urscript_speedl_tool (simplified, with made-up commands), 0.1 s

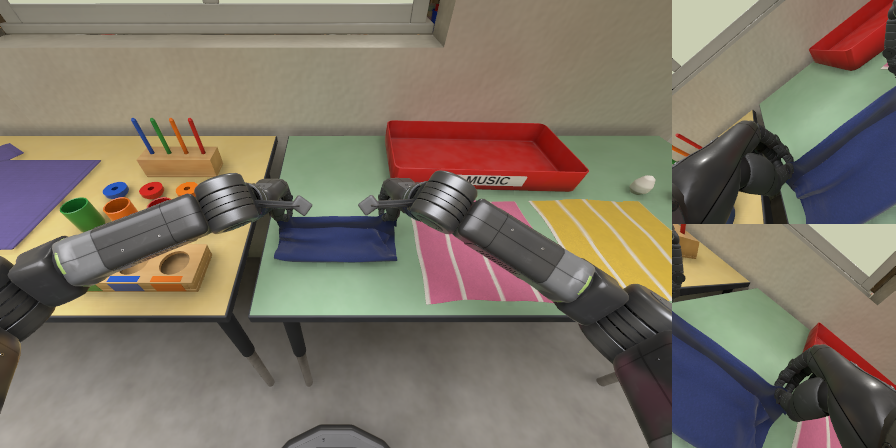R 111 437 425, -8 98 19, -11 -20 97, 0, tips 17 45 122, 21 57 125, 4 55 124, -12 51 122, -28 53 109. L -113 438 423, 9 98 19, -10 20 -98, 0, tips 17 -46 122, 22 -59 126, 4 -54 124, -12 -52 121, -28 -53 109. Base. Head 0 40. Camera 512, 0 74 68, 100 0 0

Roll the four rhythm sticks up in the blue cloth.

right: speedl(in_tool([0.004, 0.002, -0.011, 0.00, 0.00, 0.00]), a=5)
right: rq_move(254)
right: set_thumb([0.000, 0.000, 0.000])
right: set_index([0.000, 0.000, 0.000])
right: set_middle([0.000, 0.000, 0.000])
right: set_ring([0.000, 0.000, 0.000])
right: set_little([0.000, 0.000, 0.000])
left: speedl(in_tool([0.005, 0.008, -0.013, 0.00, 0.00, 0.00]), a=5)
left: rq_move(255)
left: set_thumb([0.000, 0.000, 0.000])
left: set_index([0.000, 0.000, 0.000])
left: set_middle([0.000, 0.000, 0.000])
left: set_ring([0.000, 0.000, 0.000])
left: set_little([0.000, 0.000, 0.000])
set_base([0.000, 0.000, 0.00])
set_head([0.00, 0.00])
